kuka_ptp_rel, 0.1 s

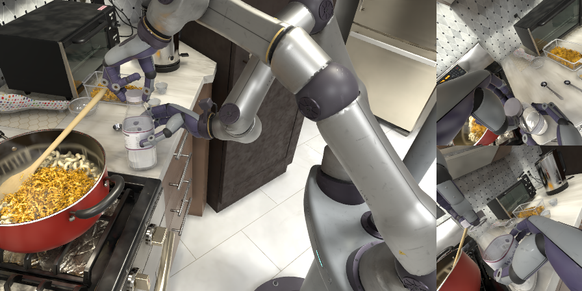R joints -31 35 114 62 -64 30, 592 -103 97, 88 33 -35, 36 -93 1, 62, tips 19 9 137, 26 87 138, 5 87 138, -15 84 134. L joints -44 52 44 -36 69 38, 600 -96 207, -1 0 -100, -99 15 1, 33, tips 16 -25 137, 25 -76 138, 5 -73 137, -11 -28 71. Camera 432 522 579, -3 -77 -64, -100 0 6

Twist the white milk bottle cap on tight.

R: GRIP(47.2)
R: SET_thumb({thumb_x 0.5, thumb_y -1.0, thumb_z -0.8})
L: PTP_REL {A1 -0.03, A2 0.46, A3 -1.40, A4 0.19, A5 0.79, A6 -0.56}
L: GRIP(18.1)
